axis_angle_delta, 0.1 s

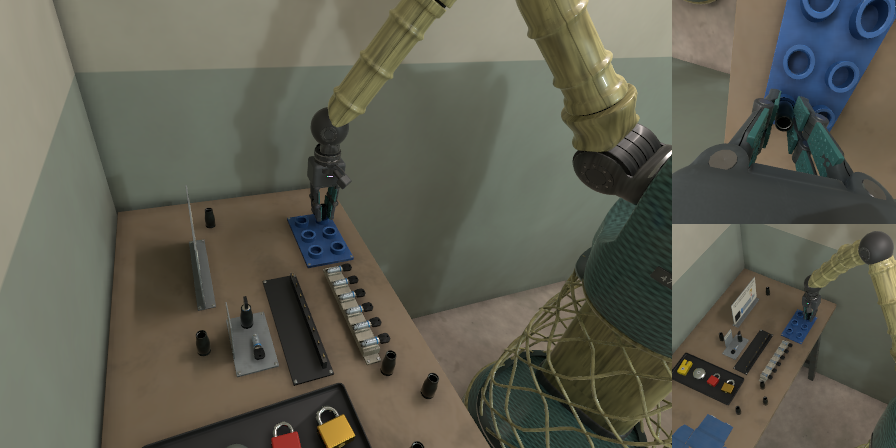R 530 -648 45, 0 0 -100, 96 -28 0, 21. Base. Camera 1059 39 676, -51 -60 -61, -80 59 9

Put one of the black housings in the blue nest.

position: 0.0 0.0 0.0; gripper: 4.0
base: 0.0 0.0 0.0
